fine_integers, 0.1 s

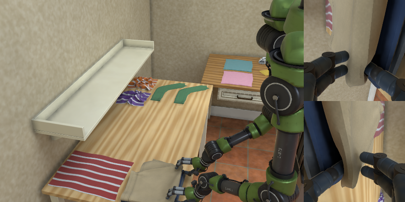R 445 -138 64, 90 -1 -45, 45 -1 90, 17, tips 0 -18 145, 12 16 146, -12 16 146. L 447 71 63, 90 -1 -43, -43 0 -90, 16, tips 0 17 144, 12 -16 146, -12 -16 146. Base. Camera 255 1016 1182, 24 -83 -51, -96 -26 -2
44456,-13780,6370,15507,15260,9451,1673,0,-1762,14481,1151,1616,14609,-1152,1626,14594,44732,7059,6348,-15276,15377,-9714,1649,0,1742,14433,1151,-1611,14606,-1152,-1623,14594,0,0,0

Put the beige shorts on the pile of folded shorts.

44642,-13799,6833,15497,15255,9462,3065,0,-2550,14567,1151,2408,14684,-1151,2405,14702,44916,7042,6805,-15293,15342,-9721,3535,0,2745,14564,1151,-2474,14653,-1151,-2538,14644,4,-9,0
